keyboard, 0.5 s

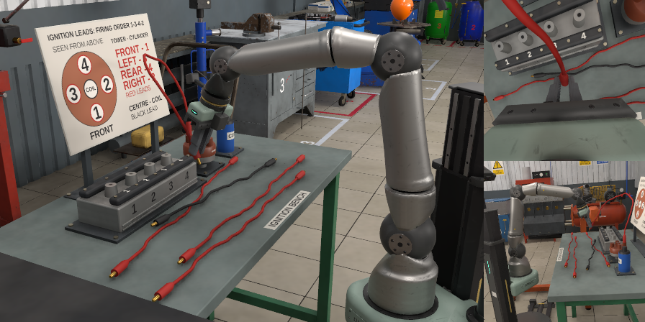R -108 422 1219, -33 93 12, 60 11 79, 15. Base. Camera 1397, 0 35 94, 100 0 0

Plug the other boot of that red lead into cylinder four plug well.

> a51 r1 w76 i14 q2 j14 x15
